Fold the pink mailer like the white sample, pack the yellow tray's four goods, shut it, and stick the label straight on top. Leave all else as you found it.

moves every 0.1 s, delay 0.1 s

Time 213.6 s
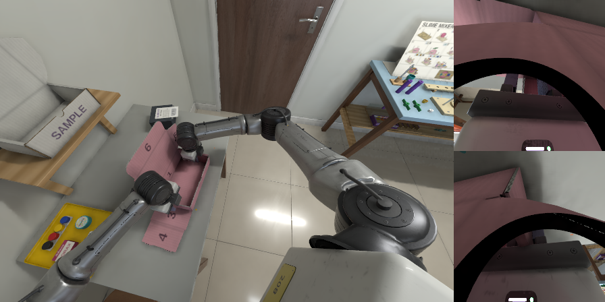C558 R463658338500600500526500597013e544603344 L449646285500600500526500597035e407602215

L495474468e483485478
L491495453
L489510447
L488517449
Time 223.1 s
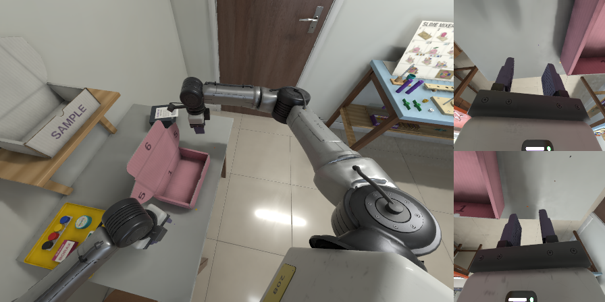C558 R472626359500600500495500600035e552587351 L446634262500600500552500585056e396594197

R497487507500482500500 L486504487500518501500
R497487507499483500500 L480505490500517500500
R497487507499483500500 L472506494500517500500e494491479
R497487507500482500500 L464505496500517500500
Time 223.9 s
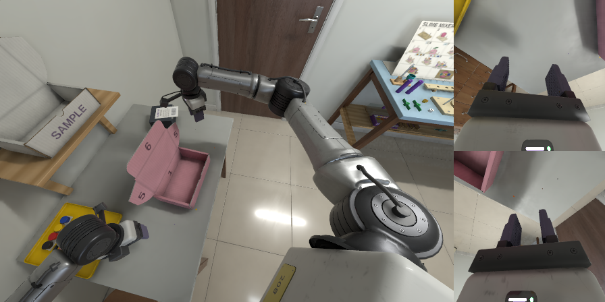C558 R469614365501600499444501583035e548580351 L424639255500600500589500546068e392589179

R497486507500482500500 L459506498500517501500
R497487507500483500500 L460506498500518501500
R497487508500483499500 L460505498500518500500
R498490506500486499500 L460505498500518500500
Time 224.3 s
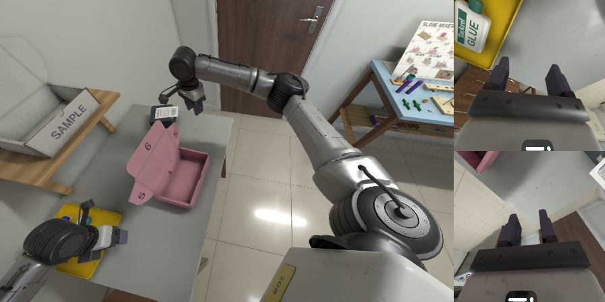C558 R468608368501600499424501565035e546577351 L406641254500600500598500521068e391587174

R499495503 L459505498500518501500
R500499500 L459506498500518501500
L460506497500518500500
L469505498500514500500e499495502
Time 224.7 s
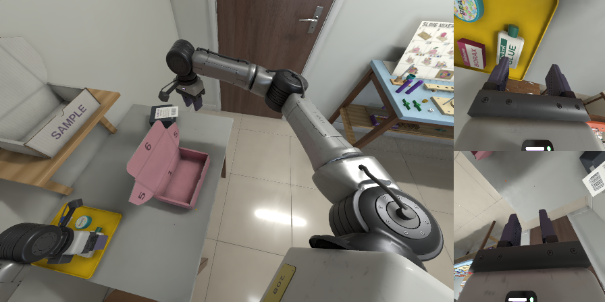C558 R468605370502600499416502555035e545575351 L388644253500600500600500494068e391586172

L486502500e499495502
Le500499500
L501500500
hold
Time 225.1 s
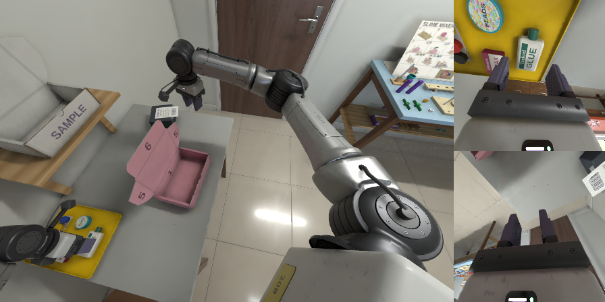C558 R468605370502600499416502555035e545575351 L380645253500600500598500482068e391585173

hold
hold
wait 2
R499500501
hold
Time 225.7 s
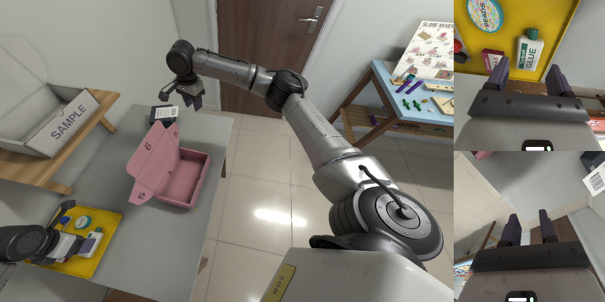C558 R468605369502600499416502555035e545575351 L380645253500600500598500482068e391585173

hold
hold
L500516499500501500500
L499530499500503500500
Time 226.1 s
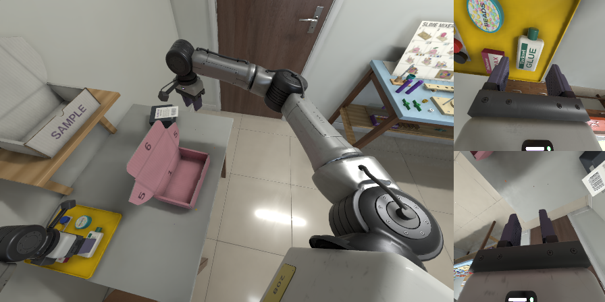C558 R467605370502600499416502555035e544575351 L380645253500600500598500482068e391585173

L500531499
L500522500
L500512500
hold
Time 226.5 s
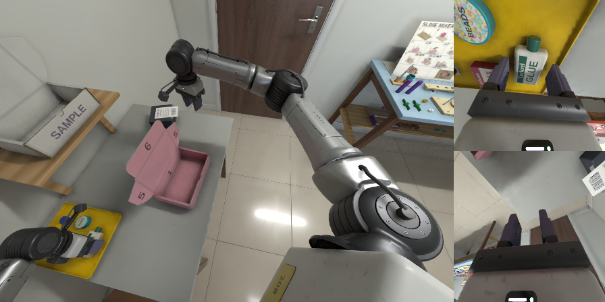C558 R467605370502600499416502555035e544575351 L380657252500600500598500480068e392591174

hold
L500500500500500500497
L500500500500500500496
hold
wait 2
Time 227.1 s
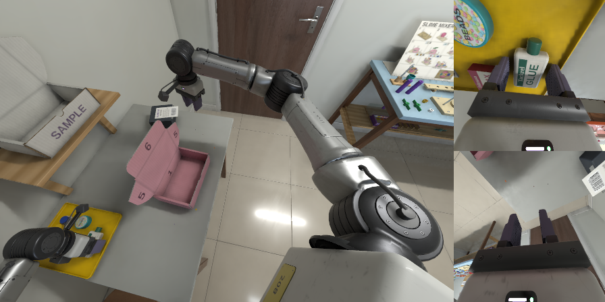C558 R467605370502600499416502555035e544575351 L380657252500600500598500480068e392591174

L500500500500500500497
hold
L500500500500500500497
hold
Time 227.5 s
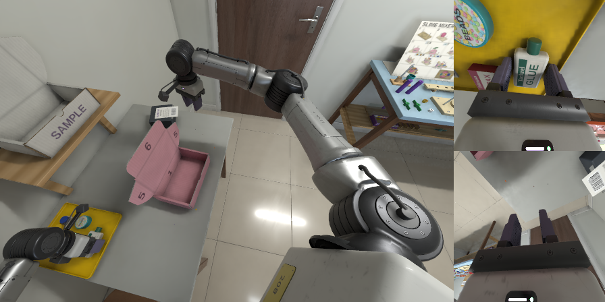C558 R467605370502600499416502555035e544575351 L380657252500600500598500480061e392591174

L500500500500500500497
hold
L500500500500500500497
hold
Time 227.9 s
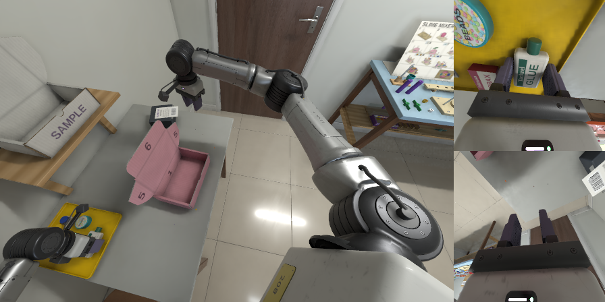C558 R467605370502600499416502555035e544575351 L380657252500600500598500480052e392591174

L500500500500500500497
hold
L500500500500500500497
hold
hold
